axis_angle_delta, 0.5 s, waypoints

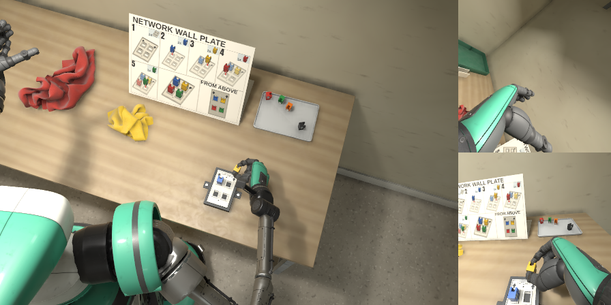R 284 -459 89, 43 52 -73, 77 -64 0, 7, tips 16 30 124, 16 61 125, 7 45 63, -10 43 56, -22 42 51. L 517 25 550, 64 -77 4, -77 -64 8, 96, tips 15 12 123, 21 -106 124, 4 -106 125, -13 -107 122, -28 -104 102. Base. Camera -124 -365 1339, 35 -5 -93, -15 -99 0

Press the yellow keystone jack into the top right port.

right position: -2.3 3.0 -2.5; rotation: 0.04 -0.03 1.00 12.1; gripper: 0.0; thumb: 0.1 1.1 -0.3; index: 0.1 -1.0 -0.3; middle: 0.0 0.0 0.0; ring: 0.0 -0.1 0.0; little: 0.0 0.0 0.0
left position: 0.0 0.0 0.0
base: 0.0 0.0 0.0
